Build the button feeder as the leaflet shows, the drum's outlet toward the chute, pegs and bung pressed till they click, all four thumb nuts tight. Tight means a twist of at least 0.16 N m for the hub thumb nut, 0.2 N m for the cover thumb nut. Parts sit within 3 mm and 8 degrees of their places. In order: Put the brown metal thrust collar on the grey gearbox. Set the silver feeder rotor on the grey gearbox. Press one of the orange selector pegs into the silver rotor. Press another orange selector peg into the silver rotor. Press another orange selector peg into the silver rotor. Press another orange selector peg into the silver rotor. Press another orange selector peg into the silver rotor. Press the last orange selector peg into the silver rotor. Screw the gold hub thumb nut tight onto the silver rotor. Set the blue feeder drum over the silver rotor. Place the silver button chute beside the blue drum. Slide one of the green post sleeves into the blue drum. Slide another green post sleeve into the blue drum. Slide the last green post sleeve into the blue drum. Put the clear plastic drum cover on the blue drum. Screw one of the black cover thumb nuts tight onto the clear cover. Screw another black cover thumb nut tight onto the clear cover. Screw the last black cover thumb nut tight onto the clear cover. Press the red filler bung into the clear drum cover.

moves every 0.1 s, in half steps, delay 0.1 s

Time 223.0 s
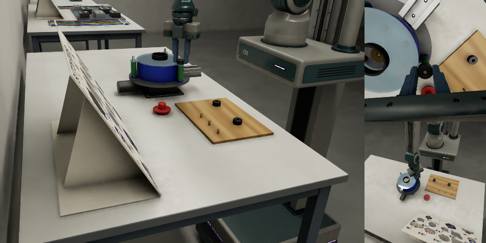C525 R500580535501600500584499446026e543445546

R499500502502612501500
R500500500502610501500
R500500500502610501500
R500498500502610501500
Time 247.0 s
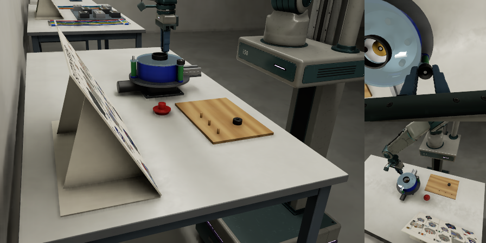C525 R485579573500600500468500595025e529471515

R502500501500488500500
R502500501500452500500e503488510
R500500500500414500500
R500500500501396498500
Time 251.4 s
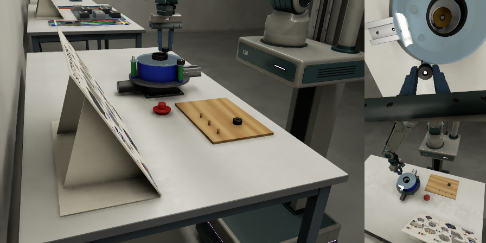C525 R485579573500600500400500495026e530462526

R502498501502610501500
R502498501502610501500
R502498501502608501500e497534459
R502498501501608503500
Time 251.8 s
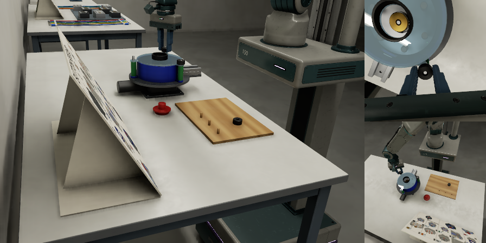C525 R485580573500600499429501571026e529469518

R500498500502610501500
R500498500502610501500e498536463
R500496500502610501500
R500496500502610501500
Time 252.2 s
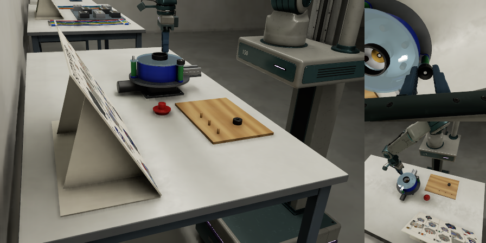C525 R485580573500600499504501600026e528476511

R501496498504602501500e502530471
R501496498502564501500
R501496498502524501500
hold
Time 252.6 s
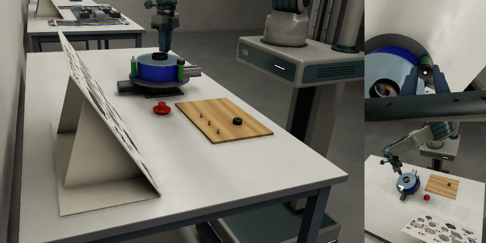C525 R485580573500600500560500580026e528481508

hold
R500496500500496500515
R500496500500486500500
R502498501501450498500e502488507
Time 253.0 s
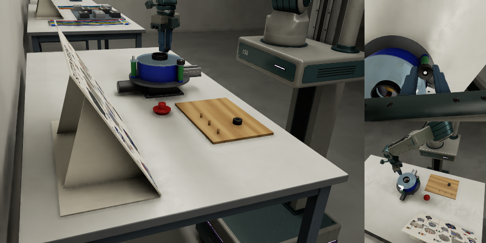C525 R485579573500600500559500581041e528480508

R502502501501412498500
R500500500500394500500e505470523
R501500503500392500500
R501500503501392498500
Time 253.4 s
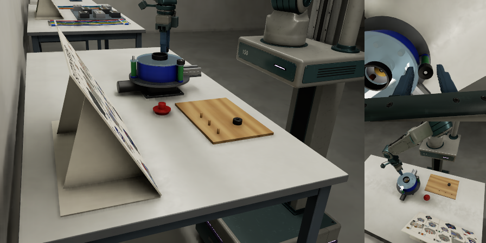C525 R485579573499600500498500600041e529474512

R500500500499392497500
R500500500499392497500e504470531
R500500500500392500500
R500500500500392500500
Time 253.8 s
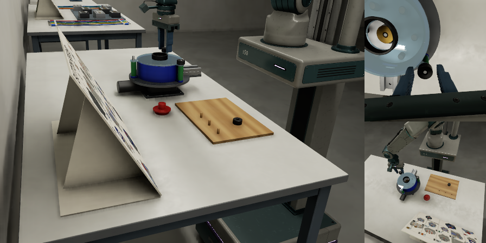C525 R485580573500600500426500567041e530467520

R500498500499392497500e505470535
R500500500499392497500
R500500500500392500500
R502500501500394500500
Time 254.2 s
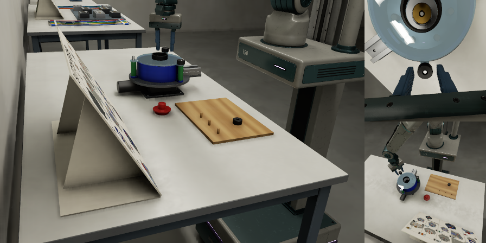C525 R485580573500600500400500491041e531460529

R502500501501394498500e504478537
R500500500501392498500
R498500499499392497500
R500498500499392497500
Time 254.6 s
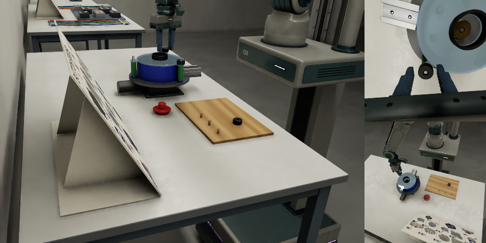C525 R485579573500600501438500422041e532455538

R500500500498392499500e504484537
R501500498498392499500
R500500500500394500500
R499500502500394500500
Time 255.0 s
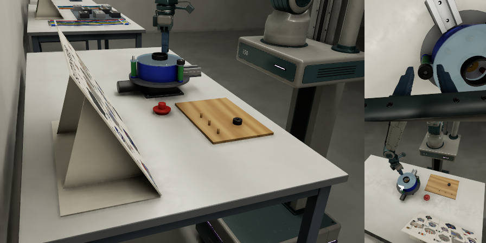C525 R485579573500600500515500401041e533452547

R502500501501392498500
R501500498500392500500
R500500500498400499500
R502500501500436500500
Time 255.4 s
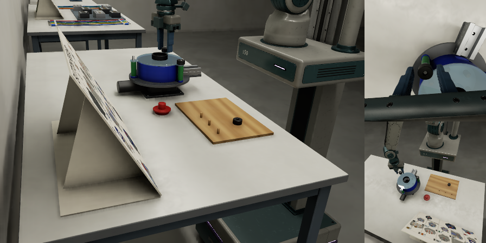C525 R485579573500600500582500442041e533449556

R500498500500474500460
R501500498500496500500
R498500499500512500500
R500500500500552500500e497506473
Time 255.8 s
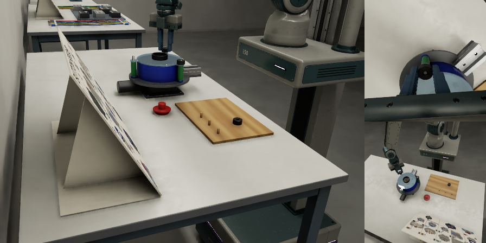C525 R485579573500600500591500459025e534449557

R500500500500590500500
R500500500500606500500
R500500500500610500500
R500500500502610501500
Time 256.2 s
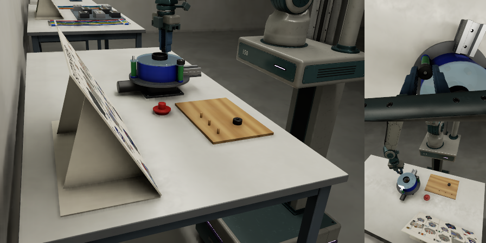C525 R485579573500600500547500412025e533451549

R500500500502610501500
R499500502502610501500e494518451
R499500502502610501500
R499500502502610501500
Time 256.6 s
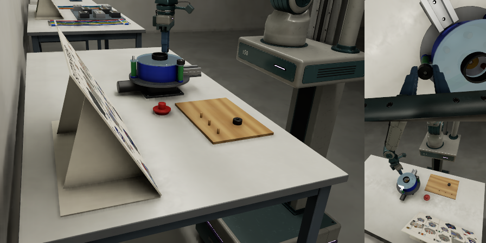C525 R485579573500600499466500406025e532455539

R499500502502610501500
R499500502504608501500e496526450
R499500502504608501500
R499498502502610501500
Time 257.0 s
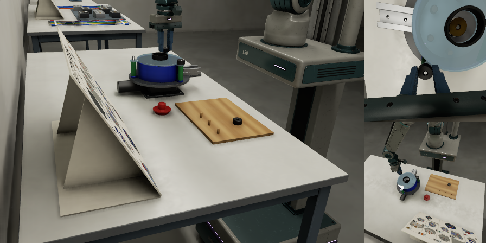C525 R485580573500600500408500461025e531460530

R501498503502610501500e495530454
R501498503502610501500
R501498503502610501500
R501498503502610501500
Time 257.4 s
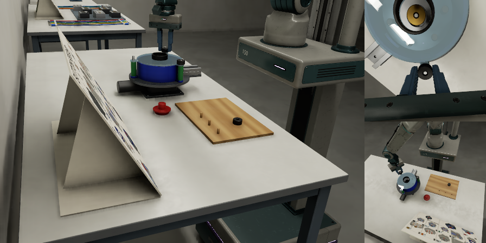C525 R485580573500600499409501542025e529466521

R501498503502610501500e496536458
R501498503504610501500
R501498503504610501500
R502498501504610501500
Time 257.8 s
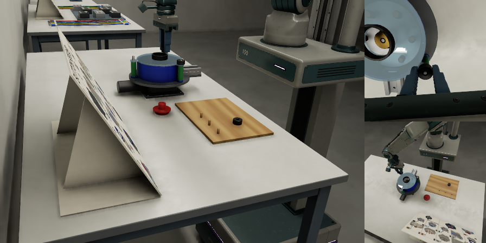C525 R485580573500600499470501595025e528474513

R502498501502610501500e499538466
R502498501502610501500
R502498501502602501500
R502498501502564501500
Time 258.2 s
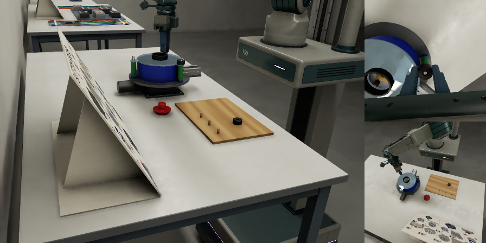C525 R485580573500600499550501587025e528481508

hold
hold
hold
hold
R500498500502498501516
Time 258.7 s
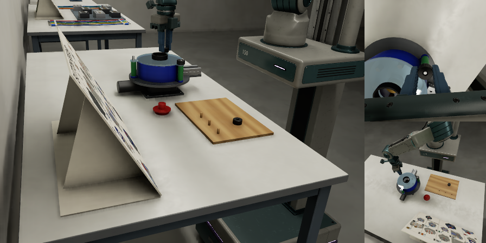C525 R485580573500600500565500576025e528481507

R500498500500488500500
R500498500501452498500e500490506
R499500502501412498500
R500500500501394498500e505468521
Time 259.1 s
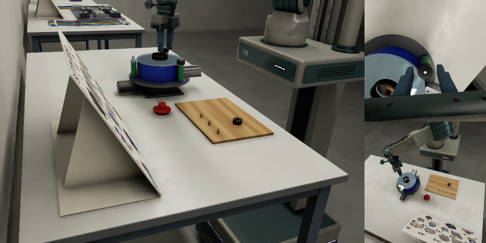C525 R485580573500600500544500590041e528479509

R502500501500392500500e505470523
R502500501498392499500
R500500500499390497500
R499500502500390500500e506468532
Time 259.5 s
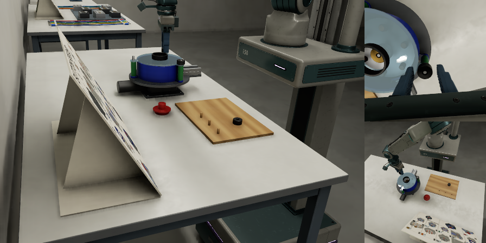C525 R485580573500600500464500593041e529471515

R500500500500392500500
R500498500501392498500
R499498502501390498500
R500500500498390499500e503470539
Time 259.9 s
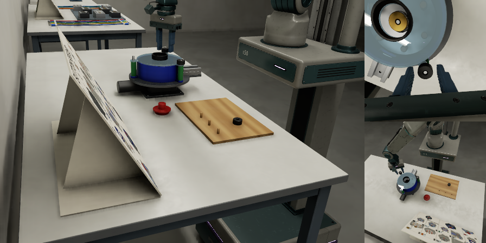C525 R485580573500600501407500536041e530464523

R500500500498392499500
R502500501501392498500
R502500501501392498500
R500500500499392497500
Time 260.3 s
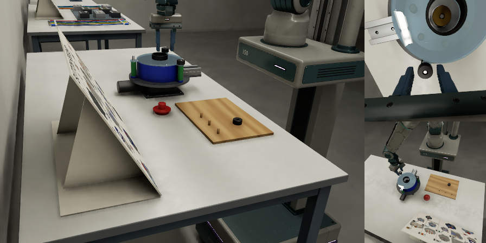C525 R485580573500600500410500456041e531458532

R500500500498390499500e503480539
R500500500500390500500
R501500498501392498500
R500500500501392498500
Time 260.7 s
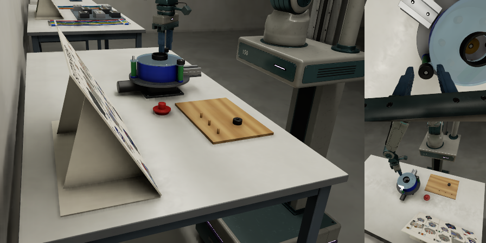C525 R485580573500600500471500404041e532454541

R499500502498392499500
R500500500498392499500
R500500500500392500500
R500500500500392500500e505492534
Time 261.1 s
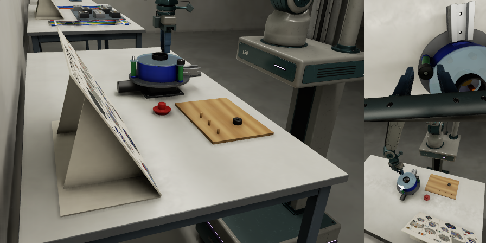C525 R485580573500600500551500414041e533451551

R500498500501398498500
R500500500501434498500
R500500500500474500460
R500500500500498500500
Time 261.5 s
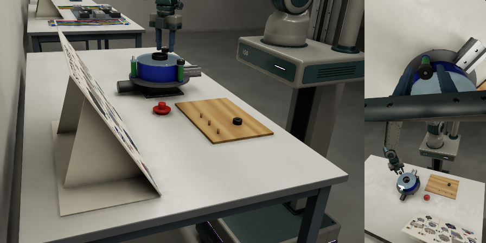C525 R485580573500600501591500459041e533450555

R501500498500512500500
R500500500500550500500
R500500500499588502500
R500500500499608502500
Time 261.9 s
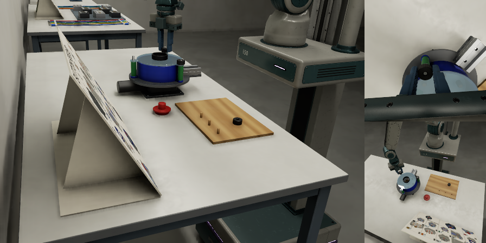C525 R485580573500600500578500437026e533450552

R500500500500610500500
R500500500502610501500e493514453
R499500502502610501500
R499498502502610501500
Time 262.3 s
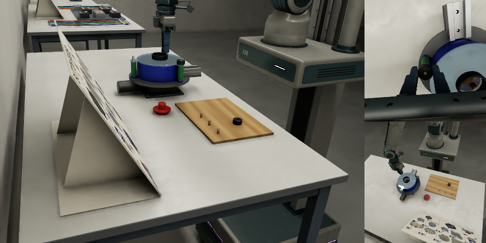C525 R485580573500600500505500400026e532453543

R499498502502610501500e496520452
R499498502502610501500
R499498502502608501500
R499498504504608501500
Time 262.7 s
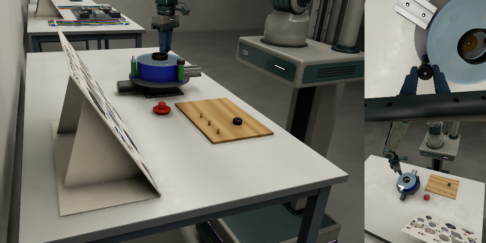C525 R485580573500600499430500429026e531457534

R499498504504610501500e495530447
R499498504502610501500
R501498504502610501500
R501498504502610501500
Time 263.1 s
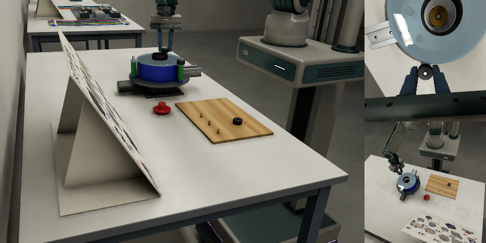C525 R485580573500600499400500503026e530463524

R501498504502610501500e497536454
R501498503502610501500
R501498503504610501500
R501498503502610501500
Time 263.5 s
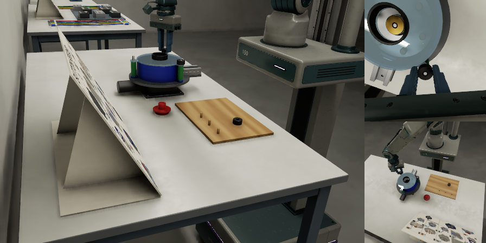C525 R485580573500600499435501576026e529471516

R501498503502610501500
R501498503502610501500e497538465
R501496503502610501500
R502496501502610501500
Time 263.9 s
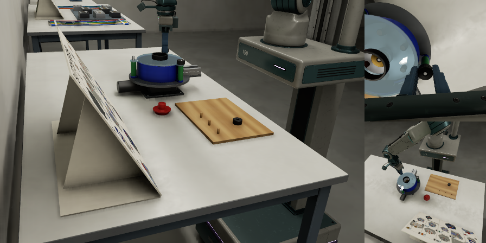C525 R485580573500600499513501599026e528478510

R502496501502602501500e499532472
R502496501502564501500
hold
hold
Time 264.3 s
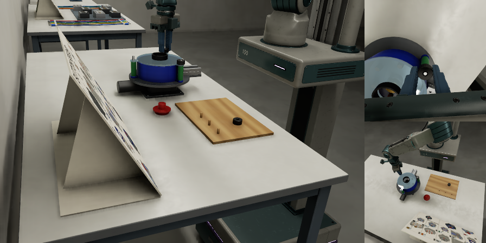C525 R485580573500600499566501575026e527483507

hold
hold
R502496501503498499515
R502496501503490499500
R500498500500452500500
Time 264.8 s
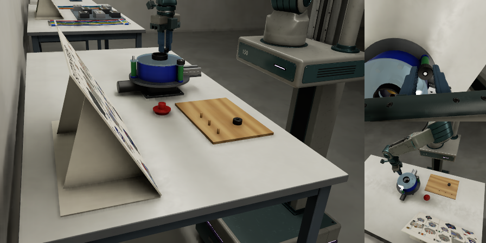C525 R485580573500600500564500577041e528483506

R500502500498416499500
R501500503501400498500e504472520
R500500500501396498500
R501500498501394498500
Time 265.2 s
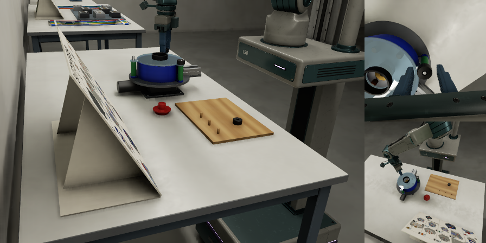C525 R485580573500600500509500600041e528476511

R499500502498394499500e503468527
R502500501498396499500
R500500500501396498500
R500498500501396498500
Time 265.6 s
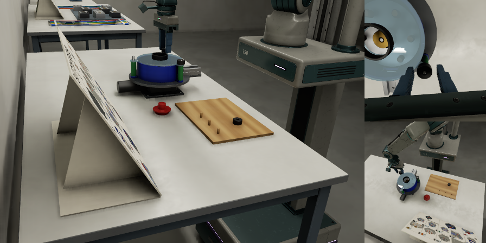C525 R485580573500600500435500576041e529469517

R500500500498396499500e505470534
R500500500498396499500
R500500500500396500500
R500500500501396498500
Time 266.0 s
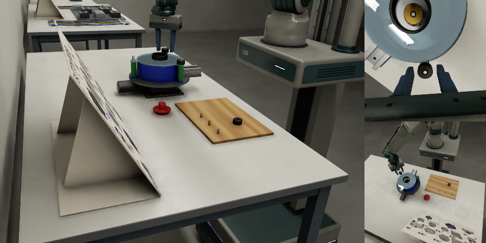C525 R485580573500600500400500507041e530462526

R500500500501396498500e502476537
R500500500498396499500
R500500500498396499500
R502498501501396498500e506482538
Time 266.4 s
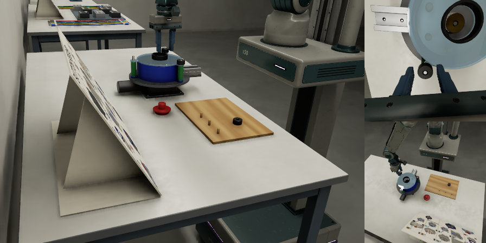C525 R485580573500600500425500434041e531457535

R500498500501396498500
R500500500500396500500
R499500502498396499500e503484539
R500500500499396497500
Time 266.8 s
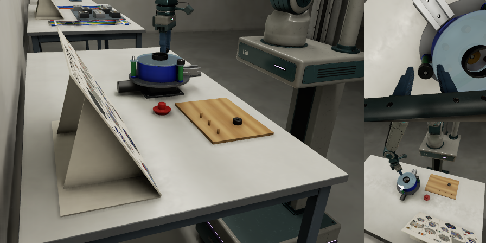C525 R485580573499600500494500400041e532453544

R501500498501396498500
R500500500500396500500
R502500501498402499500
R500500500500438500500
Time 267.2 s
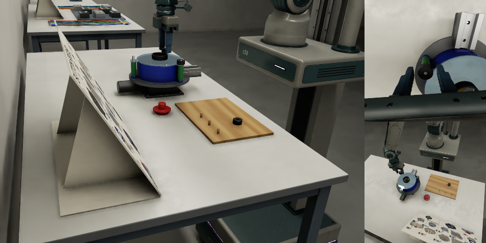C525 R485580573500600500566500425041e533450552

R500500500500476500460
R501500498500496500500
R500500500500512500500
R500500500500550500500e498506476
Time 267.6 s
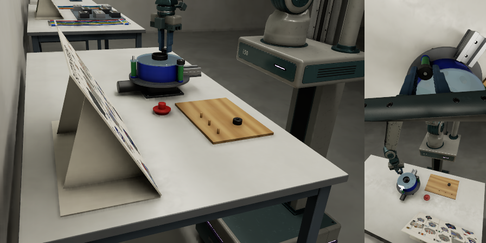C525 R485580573500600500579500439026e533450553

R500500500500590500500
R500500500502608501500
R499500502502610501500
R499500502501610503500
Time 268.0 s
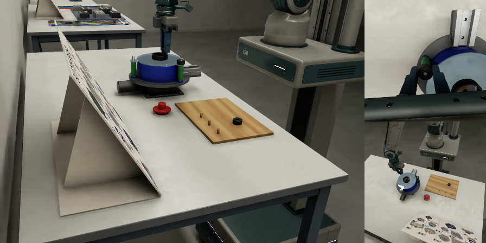C525 R485580573500600500524500403026e532453545

R499498502501610503500e494518451
R499498502502610501500
R499498504502610501500
R499498504502610501500
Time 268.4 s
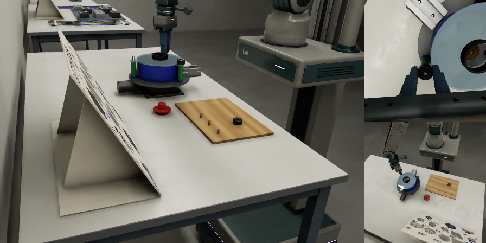C525 R485580573500600499445499417026e531457535

R499498504502610501500
R499498504502610501500e496530450
R499498504504612501500
R501498504504612501500
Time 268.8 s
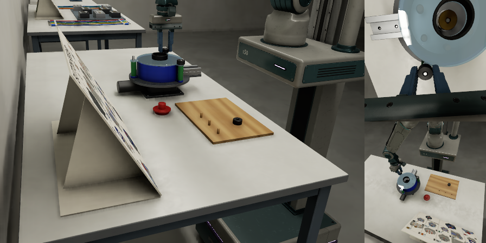C525 R485580573500600499401500485026e530463525

R501498504502610501500
R501498504502610501500
R501498504502610501500e496536458
R501498504502610501500
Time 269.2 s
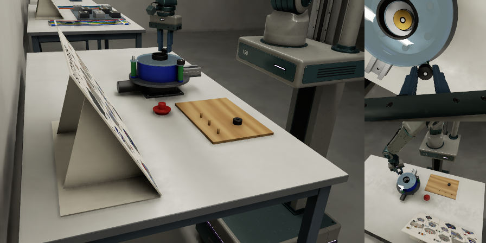C525 R485580573500600499423501563026e529470517

R501498504502610501500
R501498503504612501500e499536466
R501496503504608501500
R501496503502586501500e498530474
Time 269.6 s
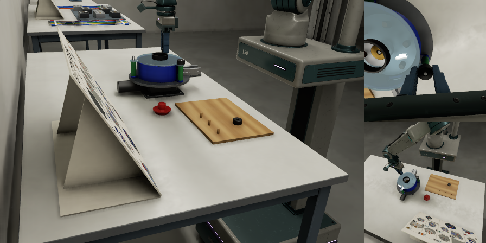C525 R485580573500600499495501600026e528477511

R501496503502564501500
R501496503502554501500
R501496503502554501500
R501496503502554501500
